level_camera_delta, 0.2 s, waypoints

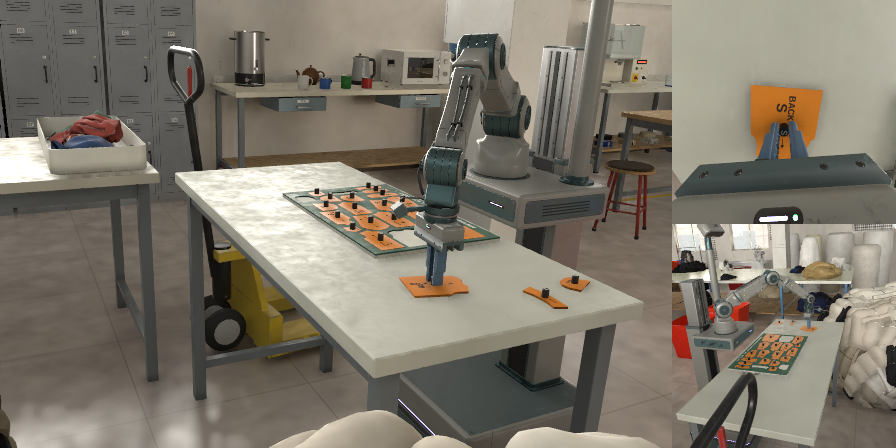R 213 488 1232, 0 100 1, -38 -1 93, 13. Base. Camera 1329, 1 30 95, 100 -4 0

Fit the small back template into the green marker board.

R500484502500500500487 B500500500
